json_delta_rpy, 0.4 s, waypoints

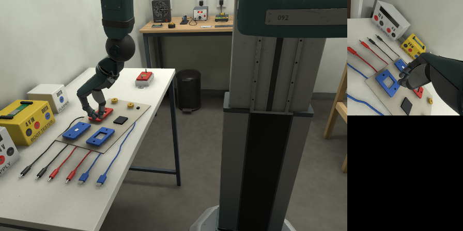R 87 -511 940, 0 0 -100, 2 -100 0, 3, tips 15 35 125, 21 53 125, 4 54 126. Base. Camera 665 -108 1334, -82 -22 -53, -22 97 -7

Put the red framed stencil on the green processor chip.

{"arm": {"position": {"x": -108.8, "y": -60.4, "z": -11.6}, "rotation": {"roll": 0.0, "pitch": 0.3, "yaw": -10.8}, "grip": 0.68, "thumb": {"thumb_x": 0.0, "thumb_y": -29.0, "thumb_z": 0.0}, "index": {"index_x": 0.1, "index_y": 34.1, "index_z": -0.3}, "middle": {"middle_x": 0.0, "middle_y": 34.0, "middle_z": -0.2}}, "base": {"forward": -0.1, "left": 0.0, "turn_left": 0.0}}
